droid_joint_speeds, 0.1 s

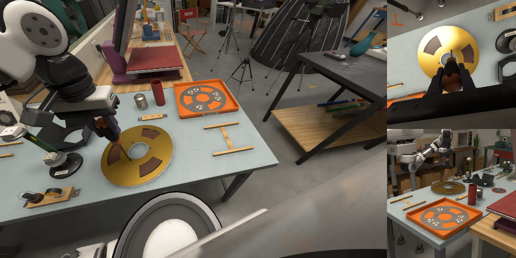R joints -88 109 54 123 53 107 146, 532 106 186, 1 1 -100, 21 98 1, 31. Torso joints 526. Base. Camera 243 -28 454, 61 -23 -76, -36 -93 0

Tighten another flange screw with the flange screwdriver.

[-0.16, 0.27, 0.14, -0.06, -0.14, -0.23, -1.70, 0.80, 0.001, 0.000, 0.000, 0.00]
